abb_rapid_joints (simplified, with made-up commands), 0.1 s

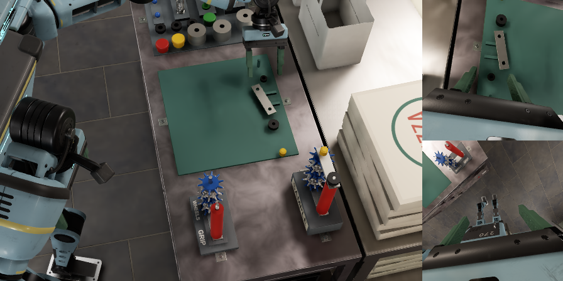R joints 140 33 -71 104 128 -115 84, 336 -145 403, 0 0 -100, 0 -100 0, 110. L joints 103 51 -100 43 -48 75 -89, 596 461 37, 16 -52 -84, -95 -30 1, 68. Torso joints 468. Base. Camera 658 -548 1334, -10 51 -86, 98 21 0
T_ROB_R: MoveAbsJ [140.2,33.5,-71.0,104.2,128.2,-115.0,84.3], v10, fine, tool0;
T_ROB_R: g_MoveTo 110.0;
T_ROB_L: MoveAbsJ [103.2,51.3,-100.5,43.1,-47.8,75.3,-89.3], v10, fine, tool0;
T_ROB_L: g_MoveTo 67.8;
Set_torso [467.6];
Set_base [0.0,0.0,0.0];

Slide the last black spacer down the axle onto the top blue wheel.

T_ROB_L: MoveAbsJ [101.9,50.4,-100.1,41.2,-47.5,75.1,-90.5], v80, fine, tool0;
T_ROB_L: g_MoveTo 28.8;
